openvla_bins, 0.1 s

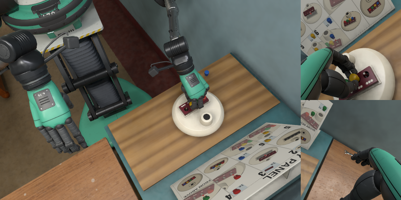R -187 61 592, 13 46 88, 38 80 -48, 96, tips 15 -12 123, 21 106 124, 4 106 125, -13 107 122, -28 104 102. L 150 10 865, 15 49 86, -50 -71 49, 9, tips 15 -35 124, 24 -60 125, 7 -59 125, -10 -43 56, -22 -42 51. Base. Camera 863, -13 -46 -88

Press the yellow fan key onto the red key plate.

128 128 128 128 128 128 255 128 128 128 128 128 128 128 128 128 128 128 128 128 128 128 128 128 128 128 128 128 0 128 128 128 128 128 128 128 128 128 128 128 128 128 128 128 128 128 128
